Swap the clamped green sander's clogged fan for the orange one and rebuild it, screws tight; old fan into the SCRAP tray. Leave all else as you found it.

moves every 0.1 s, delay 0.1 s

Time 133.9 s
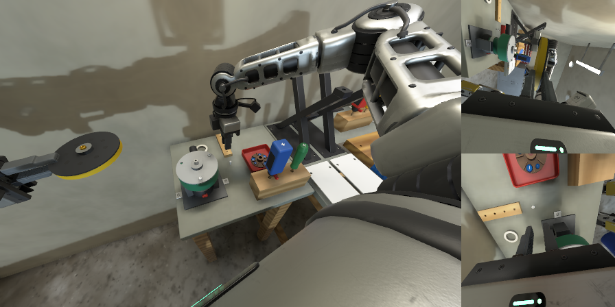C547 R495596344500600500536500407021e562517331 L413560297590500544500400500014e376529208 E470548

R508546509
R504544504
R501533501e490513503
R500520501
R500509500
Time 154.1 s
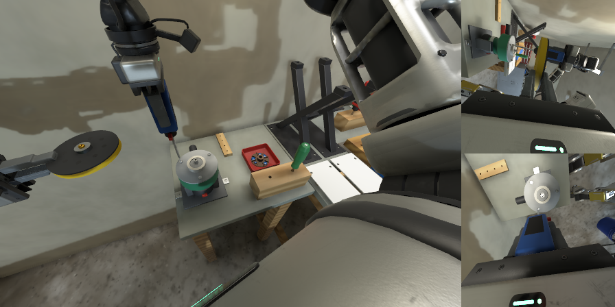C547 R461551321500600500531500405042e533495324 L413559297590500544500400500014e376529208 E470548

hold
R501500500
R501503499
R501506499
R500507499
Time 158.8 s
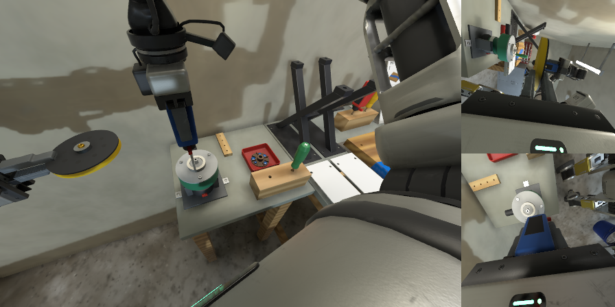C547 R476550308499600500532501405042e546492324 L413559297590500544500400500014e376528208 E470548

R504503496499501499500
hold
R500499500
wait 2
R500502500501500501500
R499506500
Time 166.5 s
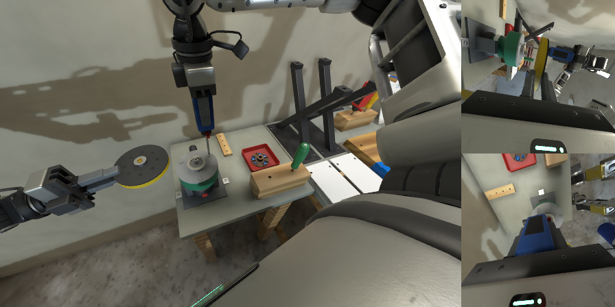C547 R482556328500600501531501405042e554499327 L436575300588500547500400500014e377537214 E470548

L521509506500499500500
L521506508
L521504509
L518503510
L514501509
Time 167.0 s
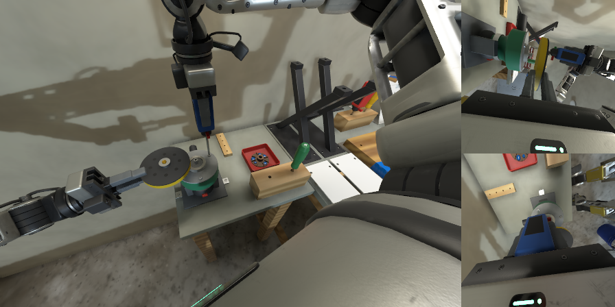C547 R482556328500600501533501406042e554499327 L448580303588500548500400500014e379542219 E470548

L507500505
L502500502
hold
hold
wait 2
L499501502
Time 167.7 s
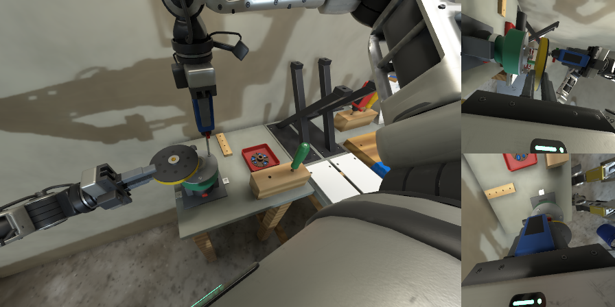C547 R482556328500600501533501406042e554499327 L452580306587500548500400500014e380543222 E470548

hold
hold
hold
R500502501499500500500
R500493501499497500500 L500500501
R500479501500499500500 L505499503e501498505
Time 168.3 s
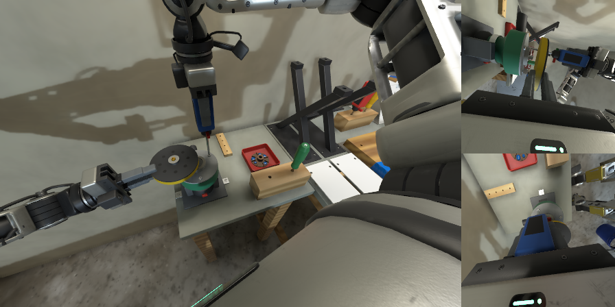C547 R482556328500600500534500406042e554499327 L452580306588500548500400500014e380543222 E470548

R503468499501502500500 L511499505
R512478496500503500500 L515500507
R522493496500503500500 L518500509
R537507494 L519501510
R550516491 L518501510
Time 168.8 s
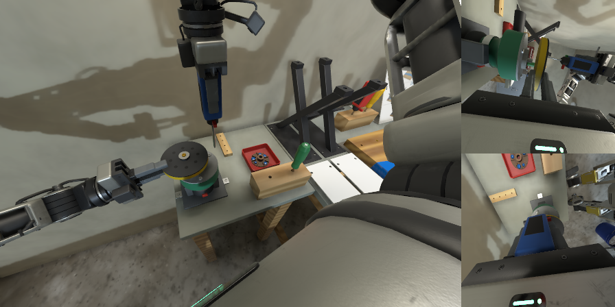C547 R489547327500600501531501405042e559496325 L459580310588500548500400500014e382544226 E470548

R556520489e555521487 L513503507
R556521489e555524482 L507505503
R556521489e553531478 L502504500500500499500
R554521490e550537474 L500501500
R544523492e538534475
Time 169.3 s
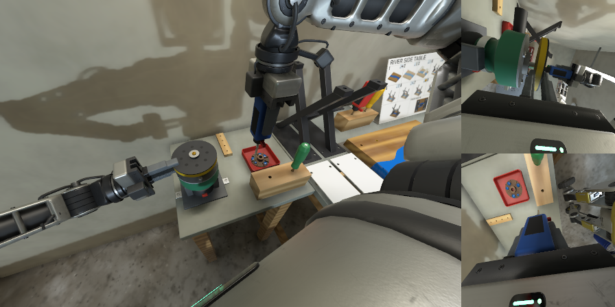C547 R520559321499600501531501405042e589510317 L463582312587500548500400500014e384547231 E470548

R531525494e527528479
R516522497e515516487
R505516499
R501508500 L500500500
hold
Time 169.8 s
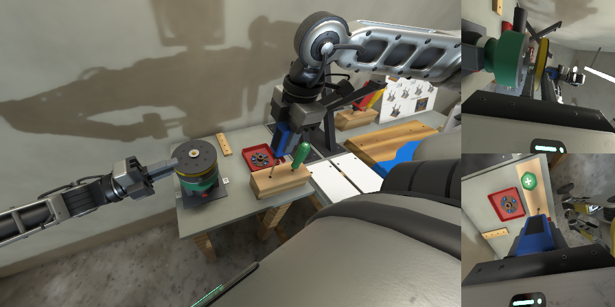C547 R531570319500600500531500405042e602522308 L463581312587500548500400500014e384547231 E470548

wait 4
L500499499
hold
L500500499
hold
hold
R499503499
R499507499
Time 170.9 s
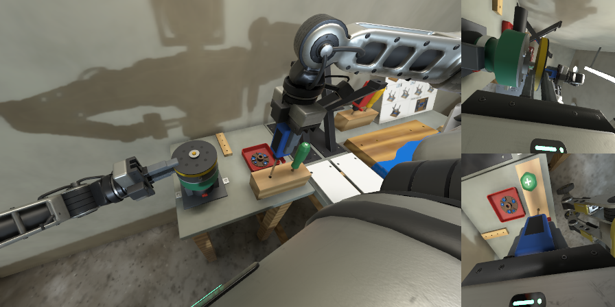C547 R531570319500600500531500405042e602522308 L464581312588500548500400500014e384547231 E470548

R500510500
R500512500
R500517499
R500522499
R500524500
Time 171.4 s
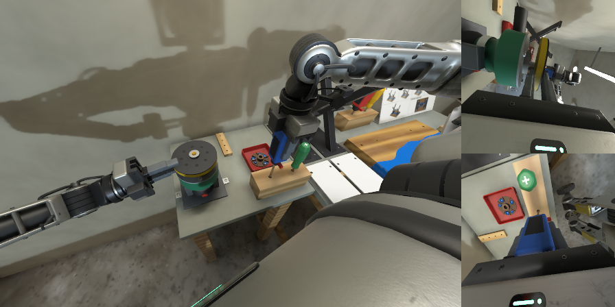C547 R531577319500600500531500405042e602524308 L464582312588500548500400500014e384547230 E470548

R500522500
R500516500
R500510500
R500504500
hold
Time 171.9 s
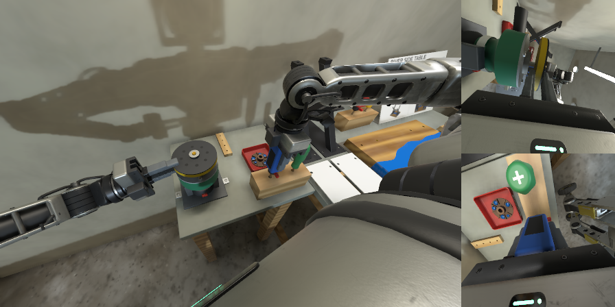C547 R531588319500600500531500405042e602526308 L464582312588500548500400500014e384547230 E470548

hold
R500500500500500500528
hold
hold
hold
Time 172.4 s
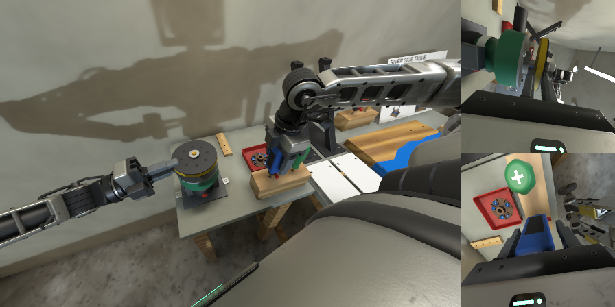C547 R531588319500600500531500405070e602526308 L464582312588500548500400500014e384547231 E470548

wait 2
R500492500
R500482500
R500468500
R500456500
R498452500500499500500
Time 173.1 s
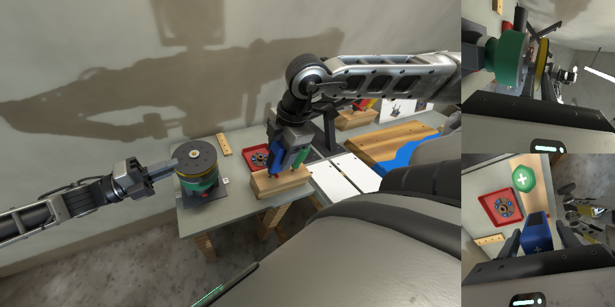C547 R531580319500600500531501405070e602525308 L464582312588500548500400500014e384547231 E470548

R494456500499498500460
R482472500499495499460e482476515
R468488500500491499460e471470522
R453500500500487500487e457470528
R443507500500484500500e446472531
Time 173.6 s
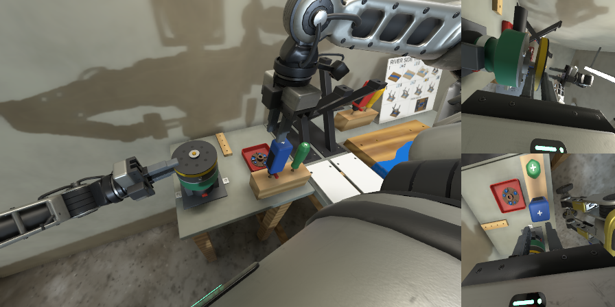C547 R523562319500600500539500408025e594514314 L464582312588500548500400500014e384547231 E470548

R438509501500483500500e439478529
R437509501500483501500e437484523
R438509500500483501500
R441509500500483501500
R451513500500486501500 L500499500
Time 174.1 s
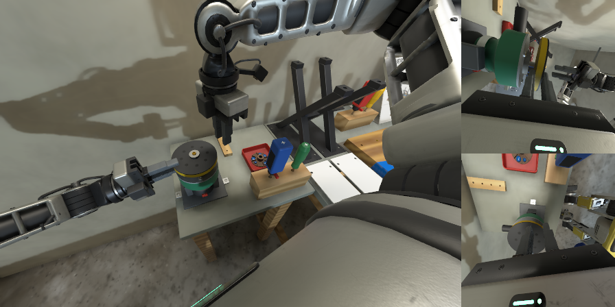C547 R490566319501600500565499424021e561503327 L464582312588500548500400500014e384547231 E470548

R466517501500490501500
R482517501
R493515501
R498509500
hold
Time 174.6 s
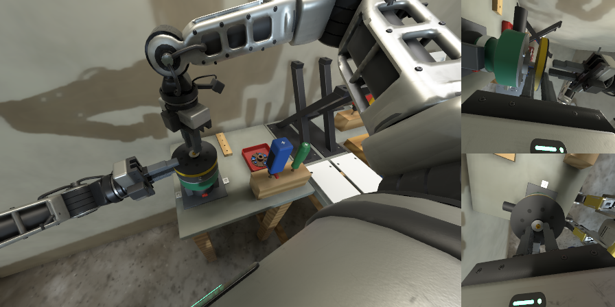C547 R474573319501600500576499435021e544506330 L464581312588500548500400500014e384547231 E470548

R501501500500499500500
hold
hold
R500502500
R500504500501501501500
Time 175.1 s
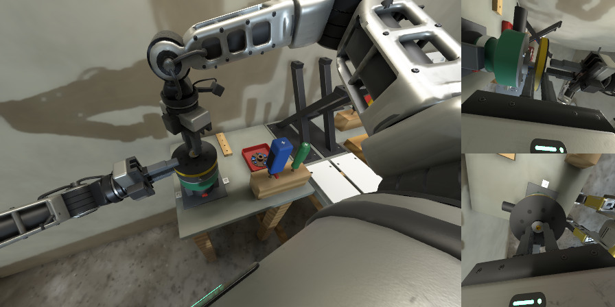C547 R474575319500600500577500436021e544507330 L464581312588500548500400500014e384547231 E470548

R500506500
R501505500
R500503500
R500501500
hold
